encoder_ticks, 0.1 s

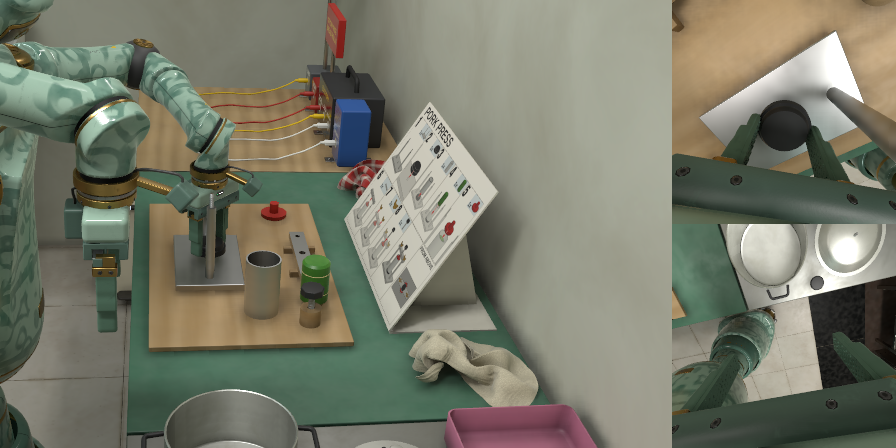R joints 32 145 -14 135 163 -82 39, 279 -368 298, 0 0 -100, 0 -100 0, 110. L joints 90 49 -94 119 110 -100 57, 426 201 58, 0 0 -100, -69 -72 0, 54. Torso joints 286. Base. Camera 329 -1328 875, 19 88 -45, 98 -17 8
2418,3701,1884,3580,3905,1116,2494,110,3074,2611,977,3400,3297,910,2698,54,286,0,0,2048

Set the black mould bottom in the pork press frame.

2418,3701,1884,3580,3905,1116,2494,110,3066,2611,975,3401,3286,915,2698,45,286,0,0,2048
